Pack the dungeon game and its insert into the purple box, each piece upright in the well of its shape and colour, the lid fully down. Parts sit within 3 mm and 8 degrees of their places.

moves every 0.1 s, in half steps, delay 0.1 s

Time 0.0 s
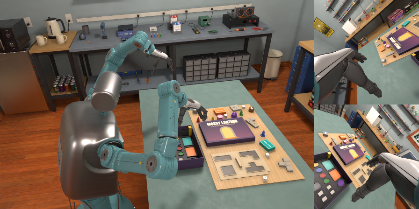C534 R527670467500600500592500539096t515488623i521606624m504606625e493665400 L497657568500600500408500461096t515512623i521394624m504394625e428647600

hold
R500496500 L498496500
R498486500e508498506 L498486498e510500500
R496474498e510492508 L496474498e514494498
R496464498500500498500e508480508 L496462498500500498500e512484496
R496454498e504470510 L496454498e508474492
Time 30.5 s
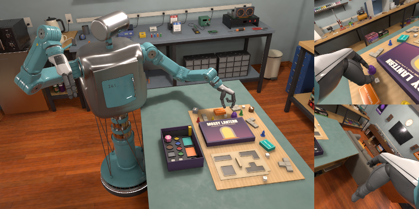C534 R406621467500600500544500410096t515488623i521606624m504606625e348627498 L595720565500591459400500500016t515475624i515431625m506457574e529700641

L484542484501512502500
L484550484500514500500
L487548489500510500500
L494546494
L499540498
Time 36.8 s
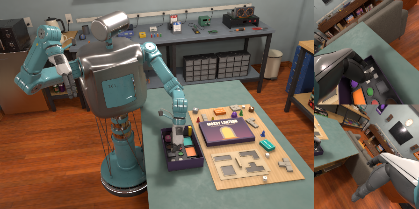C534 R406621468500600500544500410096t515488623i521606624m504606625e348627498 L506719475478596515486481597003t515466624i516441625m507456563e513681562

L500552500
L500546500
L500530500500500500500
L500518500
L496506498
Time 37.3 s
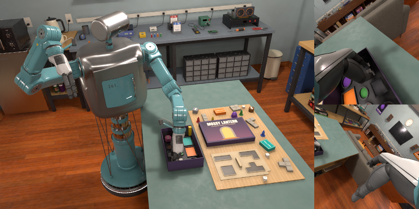C534 R406621467500600500544500410096t515488623i521606624m504606625e348627498 L506732475479597515485481597003t515466624i516441625m507456563e510685563

L495504496
L497502499493500504500
L501502502487500510500
L505504504483500515500
L505504504483500515500
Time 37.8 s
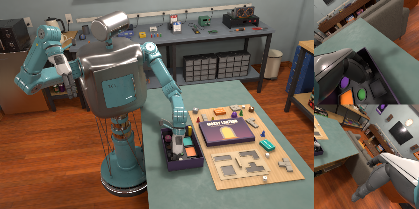C534 R406621467500600500544500410096t515488623i521606624m504606625e348627498 L506733474476596511485485598003t515466624i516441625m507456563e511688565

L503504505482500513500
L505504504482500513500
L506504506483500515500
L505504504485500514500
L502502503491500508500
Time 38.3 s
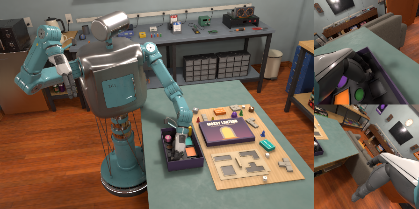C534 R406621468500600500544500410096t515488623i521606624m504606625e348627498 L507734475464593496486499599003t515467624i516441625m507456563e513695573

hold
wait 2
Lt500494498i501507498
Lt501500500i500501500
Lt500501500i500499500
Lt500501500i500498500
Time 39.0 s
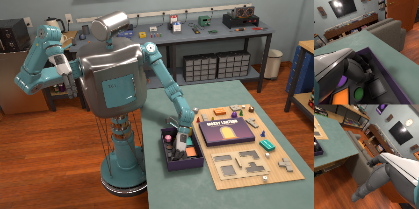C534 R406621468500600500544500410096t515488623i521606624m504606625e348627498 L507734475461592492486503599004t515467624i516440625m507456563e514696575

Lt500502500i500498500
Lt500502500i500498500
Lt500505500i500494500m500500502
Lm500501507
hold
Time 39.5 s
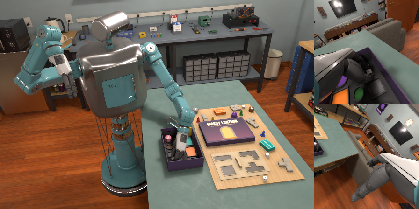C534 R406621468500600500544500410096t515488623i521606624m504606625e348627498 L507734475461592492486503599010t515471624i516436625m507456564e514696574

Lt500503500m500499505
Lm500499504
Lt500503501m500500502
L500500500t500503501m499500502
L500496500t500504501m499500502
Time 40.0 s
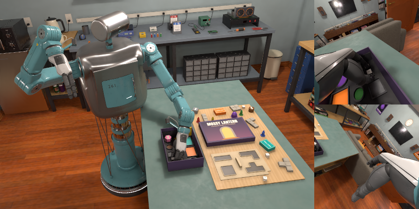C534 R406621467500600500544500410096t515488623i521606624m504606625e348627498 L507734475461592492486503599014t515473624i516432625m507456572e514696574

L498478501m500500502
L500452500
L504428502t500501500
L505416504t500499500
L513424514501494502500i499499500
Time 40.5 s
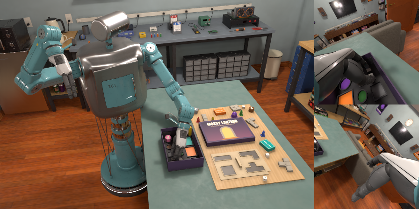C534 R406621468500600500544500410096t515488623i521606624m504606625e348627498 L507725476461592492486503599017t515476625i516432625m506456574e516694574

L525450527499480503500e530500527
L539474540499470503500e529516546
L547490549499466503500
L550496550499462503500
L549500552499462503500
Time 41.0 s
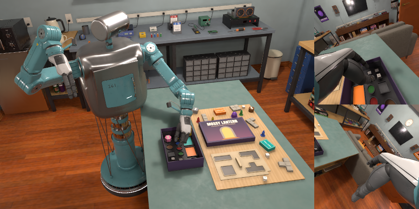C534 R406621468500600500544500410096t515488623i521606624m504606625e348627498 L514713483462591484468503595017t515475625i515431625m506456574e522696582

L549502552499462503500
L551502551501462502500
L551502551501464502500
L548500551499464503500
L549500552499462503500
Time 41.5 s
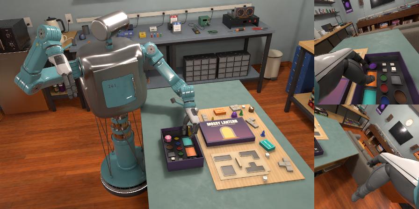C534 R406621468500600500544500410096t515488623i521606624m504606625e348627498 L528713496468590471437503578017t515475625i515431625m506456574e525702596

L549500552499462503500
L551502551500462500500
L550502550500462500500
L550500550498464501500
L551500551498464501500
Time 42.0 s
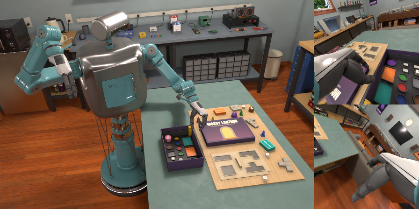C534 R406621468500600500544500410096t515488623i521606624m504606625e348627498 L541713510478589460415502552017t515475625i515431625m506456574e525705606

L549500552498462501500
L548500551498462501500
L537502539500470500500
L518502519e503498510
L505500504500496500500
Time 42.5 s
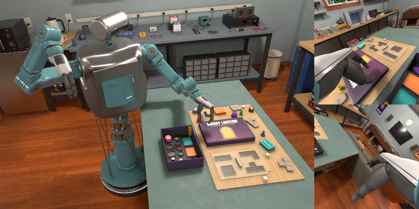C534 R406621468500600500544500410096t515488623i521606624m504606625e348627498 L554713522491588454403502522017t515475625i515431625m506456574e524708613

hold
L499500498
hold
hold
L519500521500484500500
L539500542498470501500
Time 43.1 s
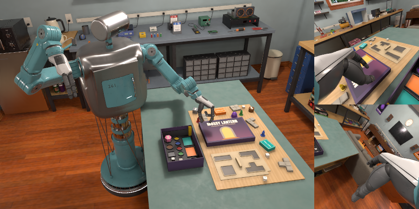C534 R406621467500600500544500410096t515488623i521606624m504606625e348627498 L554713523492588453402502521017t515475625i515431625m506456574e524707614

L549500552498462501500
L549500552498462501500
L547500549498462501500
L547502549497462499500
L550502550499462498500e502500508
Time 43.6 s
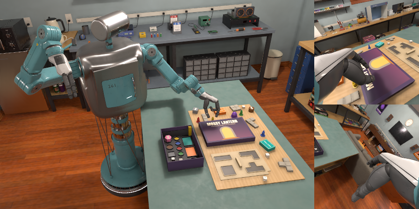C534 R406621468500600500544500410096t515488623i521606624m504606625e348627498 L565713534504587451400501493017t515475625i515431625m506456574e523709617

L550500550499462498500e506498506
L550500550497462499500e504498502
L550500550497462499500e502498499
L549500548499462498500e502496496
L549500548499462498500e505496493
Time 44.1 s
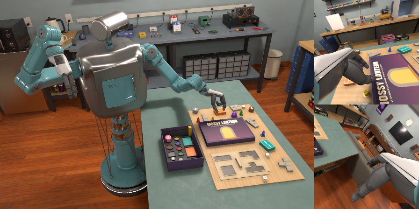C534 R406621468500600500544500410096t515488623i521606624m504606625e348627498 L580713548523586454410501457017t515475625i515431625m506456574e523709619

L549500548497462499500e507494492
L549500548497462499500e508494491
L548500546499462498500e509492488
L549502548501462497500e511490487
L551500547501462497500e514488485
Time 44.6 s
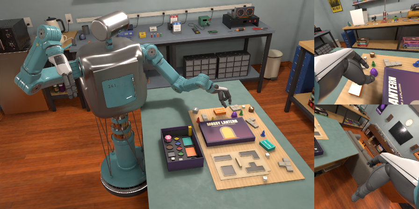C534 R406621468500600500544500410096t515488623i521606624m504606625e348627498 L593713561538585463430500429017t515475625i515431625m506456574e525707617

L552500549499462498500e516486484
L551498547499462498500e516484484
L548500546499462498500e518480483
L549500548498462497500
L549502548498462497500
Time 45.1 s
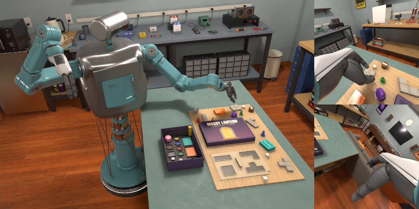C534 R406621468500600500544500410096t515488623i521606624m504606625e348627498 L607713574549584478458500409017t515475625i515431625m506456574e529703612

L545506541499464498500
L537514532499466498500
L525530523501478497500
L514542515
L505530509
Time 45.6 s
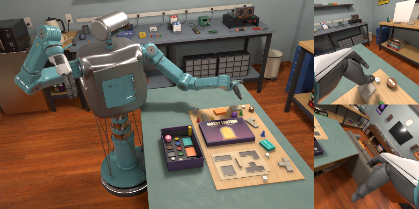C534 R406621467500600500544500410096t515488623i521606624m504606625e348627498 L618716585555583492487500401017t515475625i515431625m506456574e533698607

L502512503
hold
hold
hold
Le510492513
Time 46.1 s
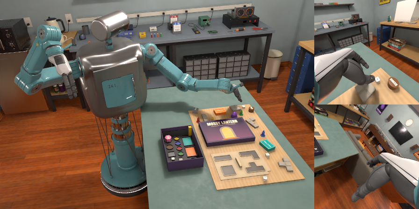C534 R406621467500600500544500410096t515488623i521606624m504606625e348627498 L618720586556583493487500401017t515475625i515431625m506456574e532699607

L500498500e523482531
L500498500e530474540
Le532468539
Le531464537
Le531460533
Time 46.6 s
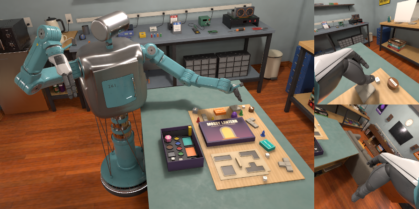C534 R406621467500600500544500410096t515488623i521606624m504606625e348627498 L618720586556582493487500401017t515475625i515431625m506456574e538694614

L500500500e529458530
Le526456524
Le524456521
L500500500e522456517
Le521456513
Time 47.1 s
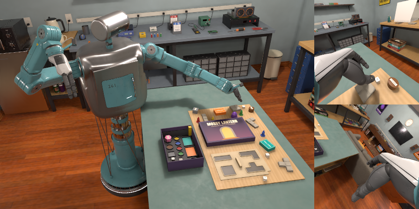C534 R406621468500600500544500410096t515488623i521606624m504606625e348627498 L618720586556582493487500401017t515475625i515431625m506456574e545683621

Le519456510
Le516458507
Le512464505
L501500502
hold
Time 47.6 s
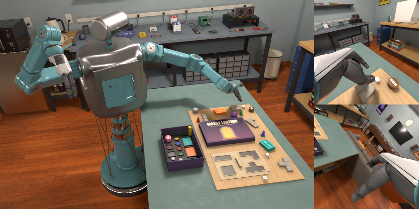C534 R406621468500600500544500410096t515488623i521606624m504606625e348627498 L618720586556583493487500401017t515475625i515431625m506456574e549673623

hold
hold
L511518491498498501500
L525536483498494501500
L527548482501492502500
L522546487t500496500i500503500
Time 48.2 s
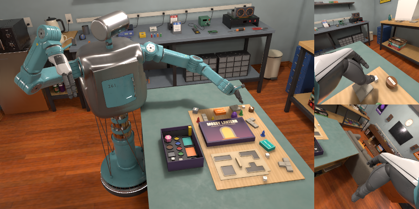C534 R406621468500600500544500410096t515488623i521606624m504606625e348627498 L621724584555583493489499401017t515475625i515431625m506456574e549674619

L514542492500498500500t500494500i501509500
L505536497t500494500i501510500
L501524497t500495500i501506500
L500510500t500495500i500504500
Lt500498499i500503499
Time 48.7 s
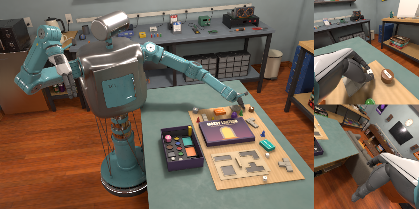C534 R406621468500600500544500410096t515488623i521606624m504606625e348627498 L624734582555583495492499400006t515469625i516440626m506456574e546678609

Lt500493497i501509497m500500498
L500500500t501487496i502514495m500500497
Lt501485495i502514495m500500497
Lt501485495m500500497
L500484500t501484495i502515494m500500497
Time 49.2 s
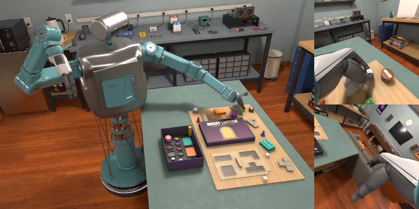C534 R406621467500600500544500410096t515488623i521606624m504606625e348627498 L624734582555583495492499400004t515468624i516442625m507456572e546678609

L500456500m500500497
L500430500t502485495m500500497
L499416498
L484422484500504500500m500500497e516466519
L460440463499512503500
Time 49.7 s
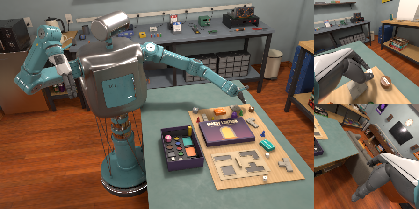C534 R406621468500600500544500410096t515488623i521606624m504606625e348627498 L624724582555583495492499400003t515467624i516442625m507456568e549674613

L440464445499520505500m500500497
L430486432499524505500
L425498428499524505500
L423502424499526505500m500499498
L423502424497526506500
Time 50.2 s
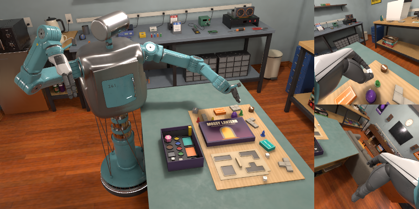C534 R406621468500600500544500410096t515488623i521606624m504606625e348627498 L609713568551585485475498403003t515467624i516442625m507456564e550672616

L424502426499526505500
L424500426499526505500e494508469
L423500424499526505500
L423500424500526507500
L423500424500526507500
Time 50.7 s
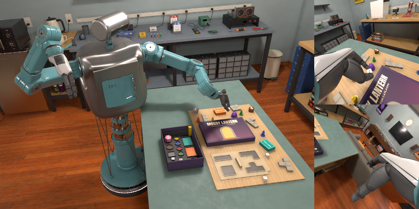C534 R406621468500600500544500410096t515488623i521606624m504606625e348627498 L589713547542587473453495412004t515467624i516442625m507455562e548675609

L423498424500526507500
L424500426500524507500e482506450
L424502426500526507500e481502448
L424500426499526505500e479502448
L424500426500526504500e473504446
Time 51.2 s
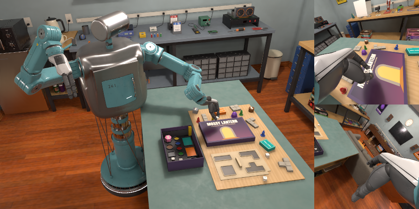C534 R406621467500600500544500410096t515488623i521606624m504606625e348627498 L568713527529589464435491425004t515467624i516442625m507455562e543678596

L424500426501526506500e469502444
L425500423500526507500e467500443
L425500423500526507500e465500444
L426498425500526504500e462496443
L424500426502526503500e460494443
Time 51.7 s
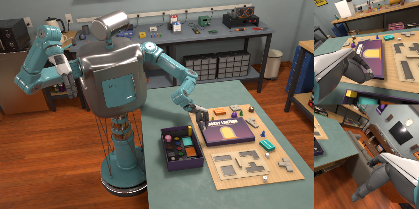C534 R406621468500600500544500410096t515488623i521606624m504606625e348627498 L548713507515590459419488442004t515467624i516442625m507455562e535678581

L423498424503526505500e454490441
L423500424501526506500e450488441
L425498423501526506500e447484445
L425500423501526506500e443482445
L423500424502526503500
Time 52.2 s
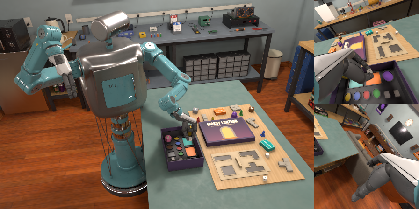C534 R406621468500600500544500410096t515488623i521606624m504606625e348627498 L527713487502591460409485462004t515467624i516442625m507455562e522675566

L425498423500524504500
L433502433500522504500
L450512450500518504500
L471512470501510502500
L488508488500504500500
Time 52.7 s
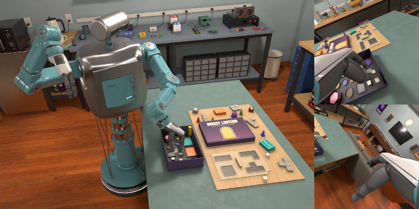C534 R406621467500600500544500410096t515488623i521606624m504606625e348627498 L509714469490592462403482481004t515467624i516442625m507455562e505670554

hold
hold
hold
L500500500
Le494510501
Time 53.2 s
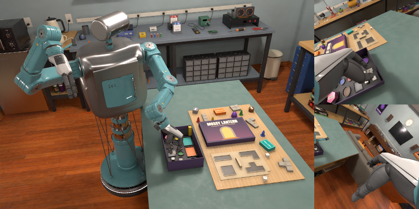C534 R406621468500600500544500410096t515488623i521606624m504606625e348627498 L508715468489592463403482483004t515467624i516442625m507455562e503670553

Le483522503
Le476530502
L500500500e473528502
Le470526501
Le469524502
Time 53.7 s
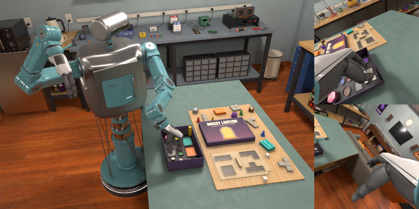C534 R406621468500600500544500410096t515488623i521606624m504606625e348627498 L508715468489592463403482483004t515467624i516442625m507455562e499675553

Le466522501
Le465520500
Le463516501
Le468512500
hold
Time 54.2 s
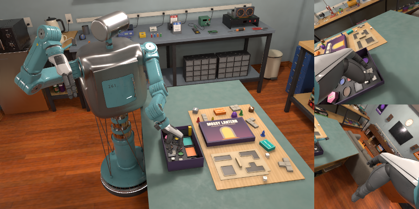C534 R406621467500600500544500410096t515488623i521606624m504606625e348627498 L508715468489592463403481483004t515467624i516442625m507455562e490680553

hold
hold
L502526499
L502550499498502501500e514510508
L502562499e519510510
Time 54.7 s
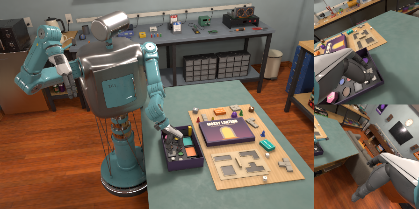C534 R406621468500600500544500410096t515488623i521606624m504606625e348627498 L508715468489592463403482483004t515467624i516442625m507455562e488681553

L503556498e515506505
L502552499e508506502
L500544500e505502501
L500530500e505500501
L500516500e504496500
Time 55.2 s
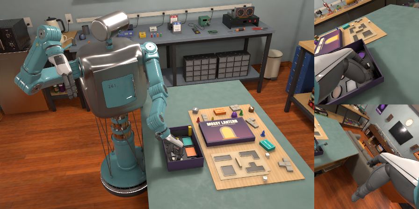C534 R406621467500600500544500410096t515488623i521606624m504606625e348627498 L508731467489592462403481484004t515467624i516442625m507455562e491683555

L503508498e503492498
L506504494497500499500e506494499
L504504500488498500500e521520516
L500504504477498500500
L501506509472498500500e542552545
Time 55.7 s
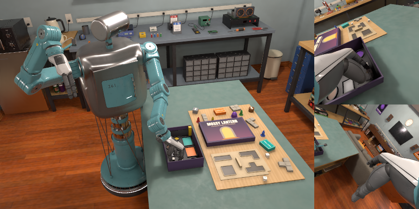C534 R406621467500600500544500410096t515488623i521606624m504606625e348627498 L509733467489591459403481484004t515467624i516442625m507455562e494684556

L501506509472496500500e538542541
L499504505481498499500
hold
hold
hold
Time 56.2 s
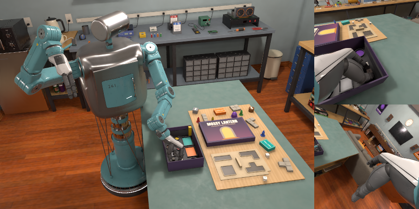C534 R406621468500600500544500410096t515488623i521606624m504606625e348627498 L509734468491581443403479486004t515468624i516442625m507455562e500693564

Lt500492498i501508498
L500498500t500499500i500501500
Lt500501500i500499500
Lt500502500i500499500
Li500498499
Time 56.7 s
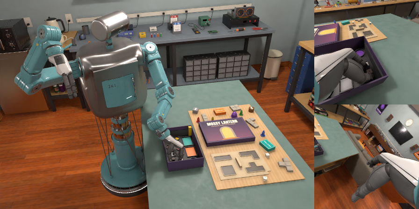C534 R406621468500600500544500410096t515488623i521606624m504606625e348627498 L509734468490582443403479486007t515469624i516440626m507455562e500693564

Lt500502500i499498500
Lt500506500i499493500m500501504
Lt500505500i500493500
Lt500502500i500495500m500501508
Lm499500505
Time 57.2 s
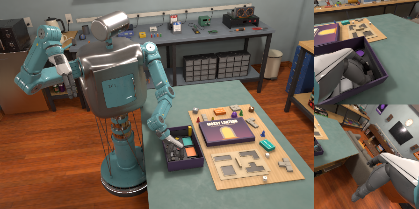C534 R406621468500600500544500410096t515488623i521606624m504606625e348627498 L509734468490582443403479486015t515475624i515434625m507456566e500693564

Li500498500
Lm500500502
L500498500m500500502
L500496500i499498501m500500502
L500480500m500500502
L501458502m500500502
